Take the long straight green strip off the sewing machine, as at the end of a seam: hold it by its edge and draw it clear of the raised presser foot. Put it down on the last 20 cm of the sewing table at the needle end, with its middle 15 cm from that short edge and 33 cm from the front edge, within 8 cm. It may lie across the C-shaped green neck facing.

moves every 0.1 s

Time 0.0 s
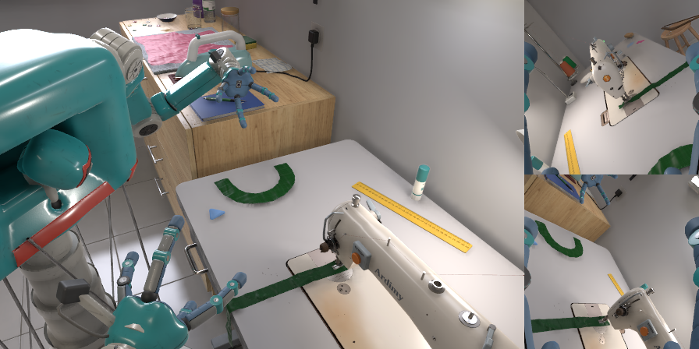C535 R474593332526507596597497474126t500427623i572500623m500572623r428500623e394620279 L491600470533508406407484466126t500573623i573500623m500427623r427500623e411630506

R500499500 L500499500
R499496500 L499496500
R499488501e501493503 L499488500e505496494
R499479500e502485506 L499480501e507490491
R500475500e502480506 L500476500e507485492
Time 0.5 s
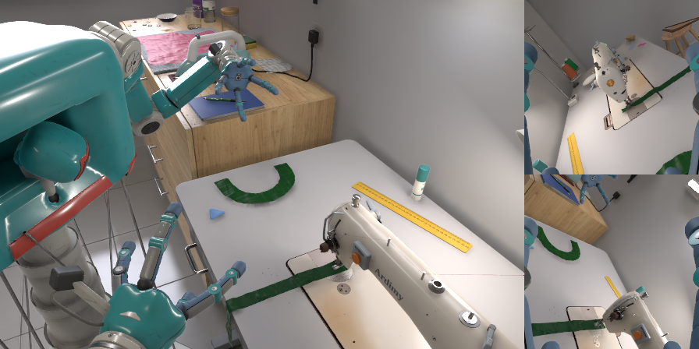C535 R474586332526507596597497474126t500427623i572500623m500572623r428500623e395616281 L491594471533507406407484466126t500573623i573500623m500427623r427500623e412628504

R500477500e501480504 L500476500e505484495
R500480500e500481504 L499479500e504484495
R499488500e498486505 L499487500e501487493
Re499495504 Le501495495
hold
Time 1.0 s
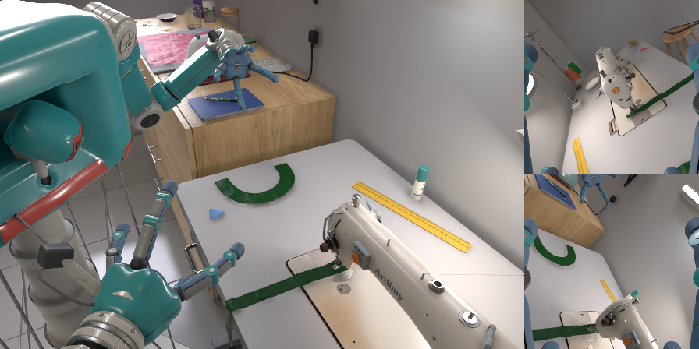C535 R474580332526507596597497474126t500427623i572500623m500572623r428500623e395608283 L490587470533508406407484466126t500573623i573500623m500427623r427500623e414621502

hold
hold
hold
Le495495506
Le485484520
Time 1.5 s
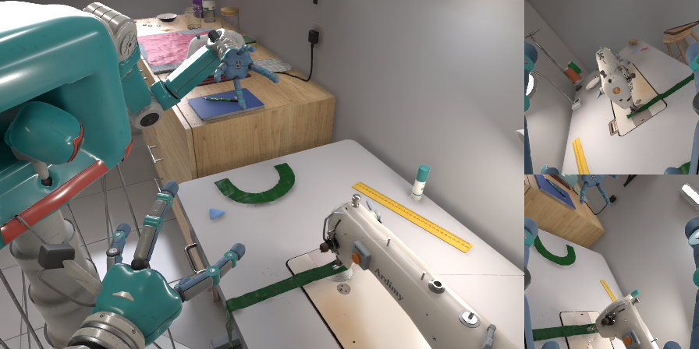C535 R474580332526507596597497474126t500427623i572500623m500572623r428500623e395609283 L491587470533508406407484466126t500573623i573500623m500427623r427500623e414621503

L500499501e478474530
Le478468532
Le481466530
L500498500e484464529
Le488462527
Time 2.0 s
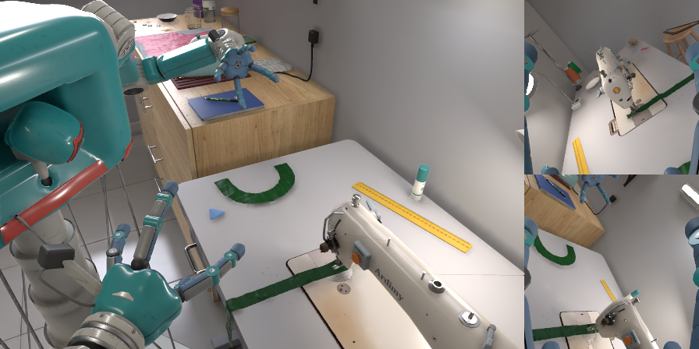C535 R474580332526507596597497474126t500427623i572500623m500572623r428500623e395609283 L491587470533508406407484467126t500573623i573500623m500427623r427500623e403604519

Le491461525
L500499500e494461522
Le497462519
L500500499t500495500i495500500m500505500r505500500e499467515
L499504494499499501500t500488500i488500500m500512500r512500500e500490504
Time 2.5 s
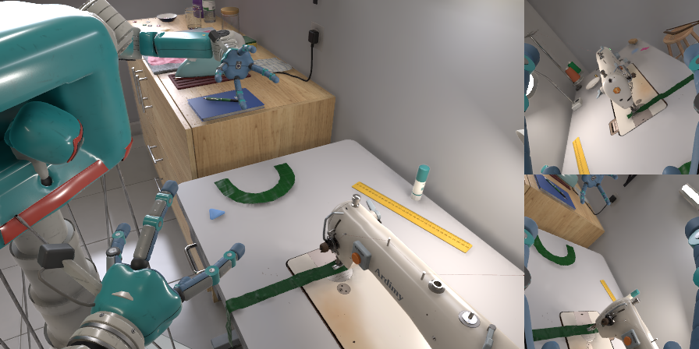C535 R474580332526507596597497474126t500427623i572500623m500572623r428500623e395609283 L491588470533508406407484466125t500569623i569500624m500431624r431500624e401584530

L498510486498499502500t500488500i488500500m500512500r512500500e498513494
L496520474497498504500t500491500i489500500m500511500r511500500e495533483
L495529466496496506500t500494500i489500500m500511500r511500500e492545474
L492532460494495506500t500495500i489500500m500511500r511500500e487547467
L489532458494494506500t500495500i489500500m500511500r511500500e484536468
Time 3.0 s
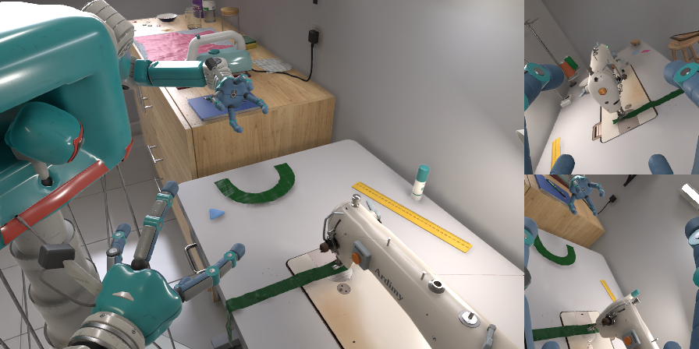C535 R474580332526507596597497474126t500427623i572500623m500572623r428500623e395609283 L489599456537504407411475463095t500556624i553500624m500447624r447500624e397600520

L487531456494493507500t500494500i489500500m500511500r511500500e481524472
L485531456493492507500t500493500i489500500m500511500r511500500e479518474
L483529455493491507500t500492500i488500500m500512500r512500500
L482525455494490508500t500491500i495500500m500505500r505500500
L481522454494489509500t500491500i495500500m500505500r505500500
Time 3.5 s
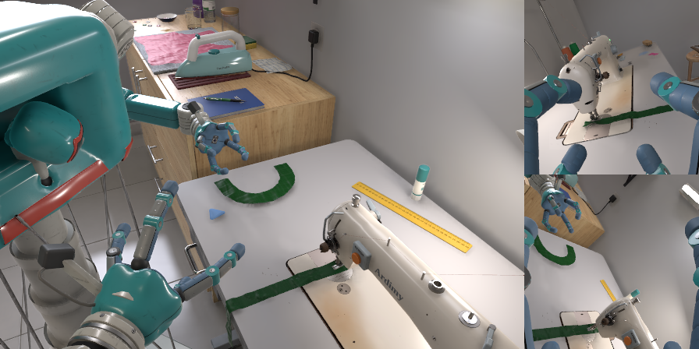C535 R474580332526507596597497474126t500427623i572500623m500572623r428500623e395608283 L481616431551498414422458454069t500545624i537500624m500463624r463500624e386611504

L481520453493489510500t500489500
L481518451493489510500t500491498i483500496m500517496r517500496
L482517451495490511500t500497500i498500500m500502500r502500500e491508477
L484514456496492511500t500499500i502500500m500498500r498500500e510507498
L485511461496493509500e534510516
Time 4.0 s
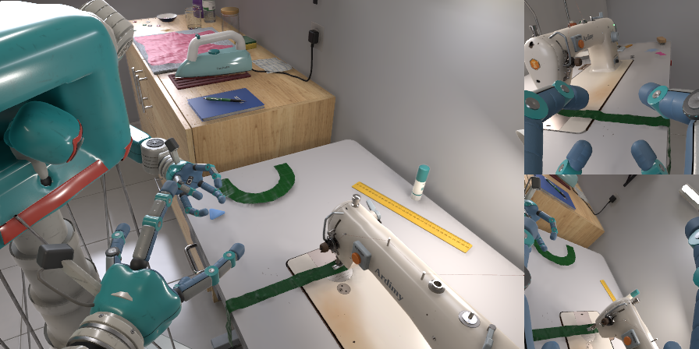C535 R474580332526507596597497474126t500427623i572500623m500572623r428500623e395608283 L471625404568501427443438446054t500535623i532500623m500468623r468500623e380616491

L485514462497493509500e536515508
L483519458498493512500e522519485
L482522454499493513500e504518464
L483526454500493512500
L486530457500493512500
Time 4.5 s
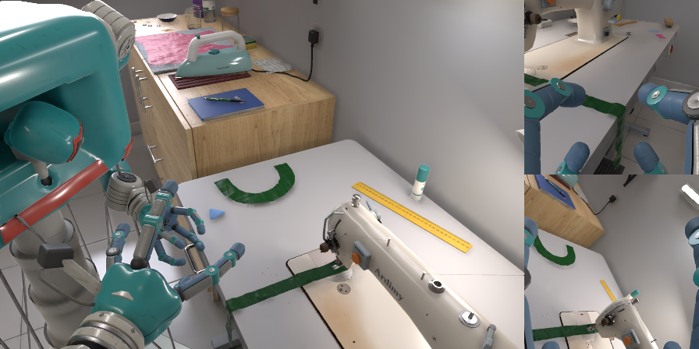C535 R474580332526507596597497474126t500427623i572500623m500572623r428500623e395608283 L462638381576514437464427441055t500535623i534500623m500466623r466500623e387625481

L489535460501492512500
L495540466503490511500
L502545474503488511500e505506457
L508547482504486510500e523511466
L513545491504484508500e536514474
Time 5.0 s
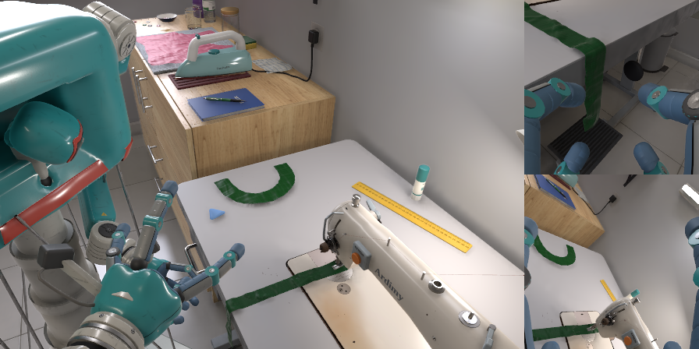C535 R474580332526507596597497474126t500427623i572500623m500572623r428500623e395609283 L463661366584531456493426433055t500535623i534500623m500466623r466500623e389629457

L516541499504483507500e539512478
L516534505503484506500e534508482
L513525507503488504500e526505486
L509515506502492502500e517503491
L505507504501495501500e510501495
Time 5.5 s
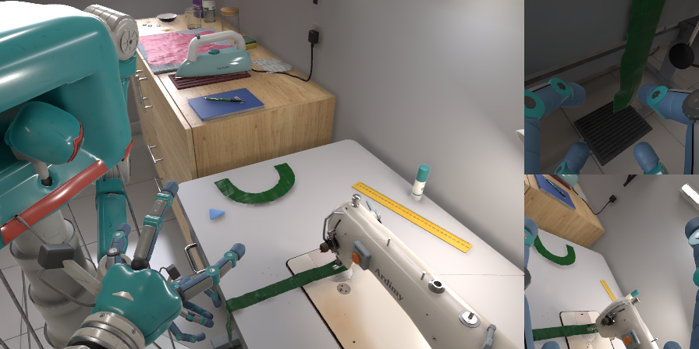C535 R474580332526507596597497474126t500427623i572500623m500572623r428500623e395609283 L470676369589538477512429431055t500535623i534500623m500466623r466500623e405633448

hold
hold
hold
hold
hold
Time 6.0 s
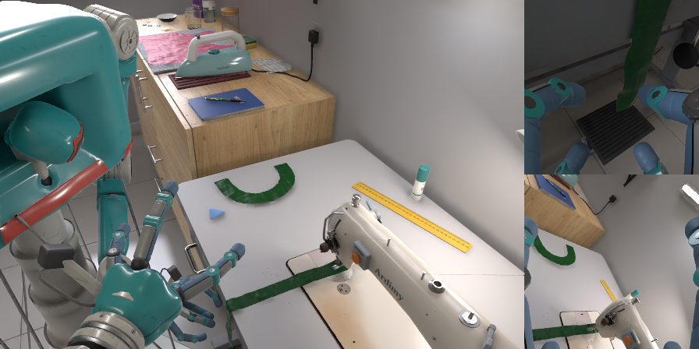C535 R474580332526507596597497474126t500427623i572500623m500572623r428500623e395608283 L471676369590539479514429431055t500535623i534500623m500466623r466500623e406633448

hold
hold
L503499498
L507501495
L512503491e516501491
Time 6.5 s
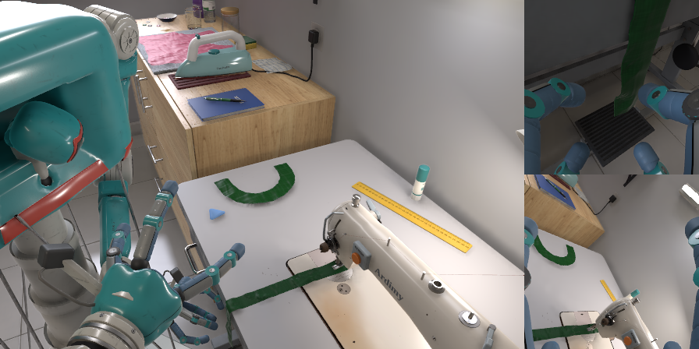C535 R474580332526507596597497474126t500427623i572500623m500572623r428500623e395608283 L473677368590539479514429431055t500535623i534500623m500466623r466500623e407633446

L516504489e524502489
L518504489e524500488
L518503489e523499488
L513502491e519499491
L509501495e514500495
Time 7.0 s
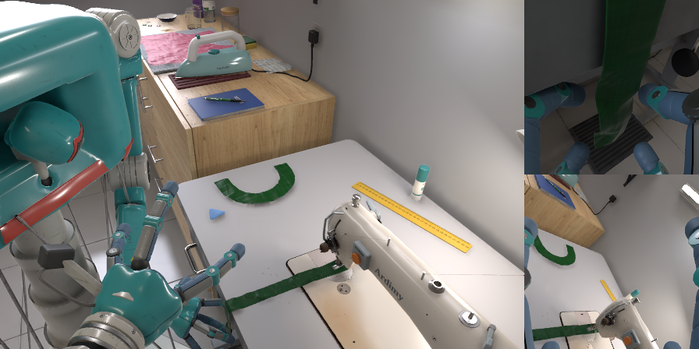C535 R474580332526507596597497474126t500427623i572500623m500572623r428500623e395609283 L481679362590539479514429431055t500535623i534500623m500466623r466500623e419633440

L504500498e508500498
hold
hold
Lt500496500i496500500m500504500r504500500
Lt500495500i495500500m500505500r505500500
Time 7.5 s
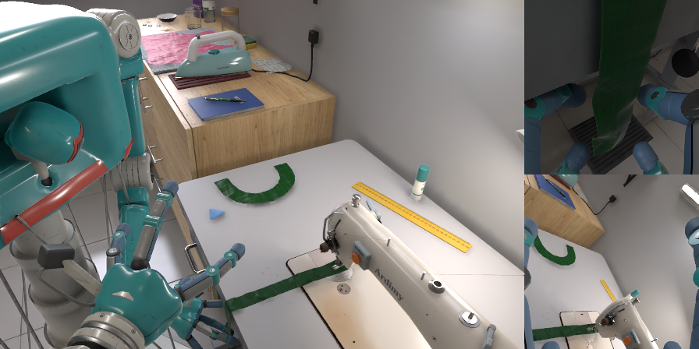C535 R474580332526507596597497474126t500427623i572500623m500572623r428500623e395609283 L482680362590539479514429431051t500532623i532500623m500468623r468500623e421633440

Lt500495500
Lt500495500i495500500m500505500r505500500
Lt500495500i495500500m500505500r505500500
Lt500495500i495500500m500505500r505500500
Lt500495500i495500500m500505500r505500500
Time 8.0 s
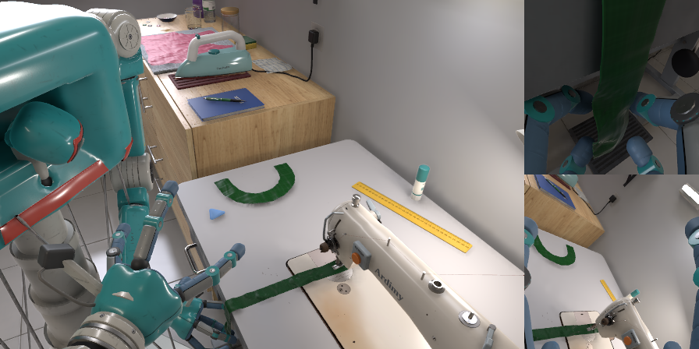C535 R474580332526507596597497474126t500427623i572500623m500572623r428500623e395609283 L482679362590539479514429431036t500525623i525500623m500475623r475500623e421633440

Lt500495500i495500500m500505500r505500500
Lt500495500i495500500m500505500r505500500
Lt500495500i495500500m500505500r505500500
Lt500495500i495500500m500505500r505500500
Lt500495500i495500500m500505500r505500500
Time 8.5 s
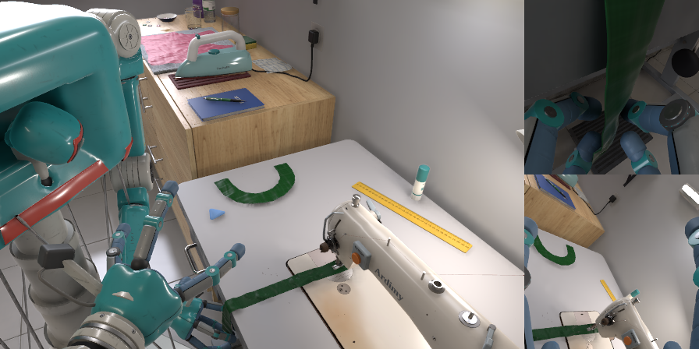C535 R474580332526507596597497474126t500427623i572500623m500572623r428500623e395609283 L482679362590539479514429431022t500517623i518500623m500482623r482500623e421633440

Lt500495500i495500500m500505500r505500500
Lt500495500i495500500m500505500r505500500
Lt500495500i495500500m500505500r505500500
Lt500495500i495500500m500505500r505500500
Lt500495500i495500500m500505500r505500500
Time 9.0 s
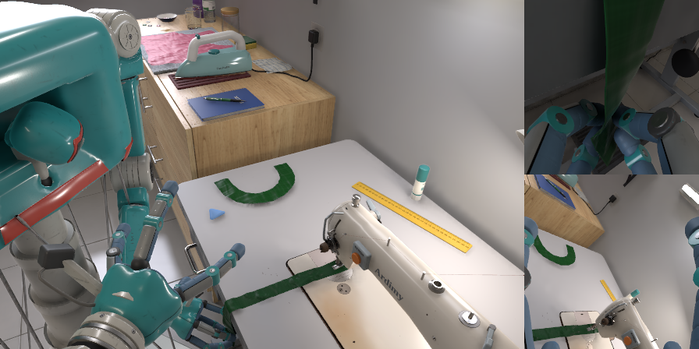C535 R474580332526507596597497474126t500427623i572500623m500572623r428500623e395609283 L482679362590539479514429431007t500509623i511500623m500489623r489500623e421633440

Lt500495500i494500500m500506500r506500500
Lt500495500i494500500m500506500r506500500
Lt500494499i493500499m500506499r506500499
Lt500492499i491500501m500509501r509500501
Lt500491498i492500500m500510500r510500500
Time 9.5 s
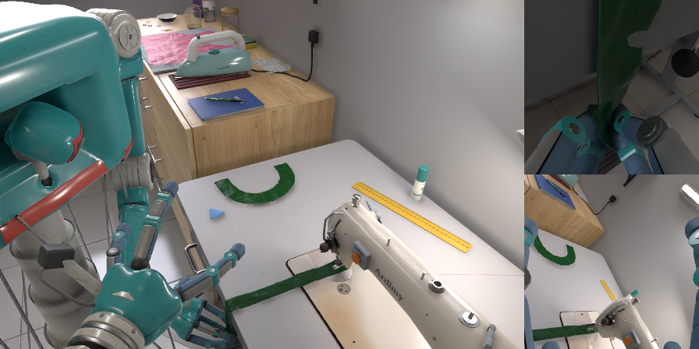C535 R474580332526507596597497474126t500427623i572500623m500572623r428500623e395609283 L482679362590539479514429431002t500507626i509500628m500491628r491500628e421633440

Lt500494497i491500497m500511498r511500498
Lt500486493i479500491m500520491r520500491
Lt500480488i470500484m500530483r530500483
Lt500477485i464500478m500535478r535500478
hold
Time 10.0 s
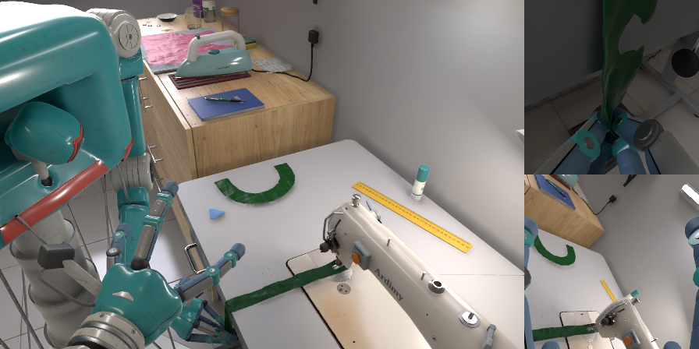C535 R474580332526507596597497474126t500427623i572500623m500572623r428500623e395609283 L482679362590539479514429431000t500506626i507500628m500493628r493500628e421633440

hold
hold
hold
hold
hold
